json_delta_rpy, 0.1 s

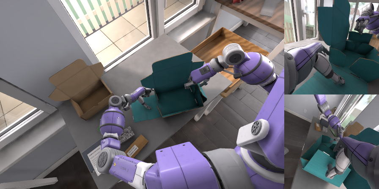R 432 -28 128, 0 15 -99, 1 99 15, 32, tips 16 15 108, 16 80 108, 6 43 74, -10 40 66. L 485 186 24, -28 -68 -67, -75 59 -29, 68, tips 27 11 122, 16 -99 125, 6 -44 74, -10 -40 66. Base. Camera 129 220 795, 46 2 -89, -23 -96 -14

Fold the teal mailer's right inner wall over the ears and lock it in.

{"right": {"position": {"x": 1.9, "y": -19.3, "z": -1.7}, "rotation": {"roll": 0.1, "pitch": 0.0, "yaw": -3.6}}, "left": {"grip": 0.54}}
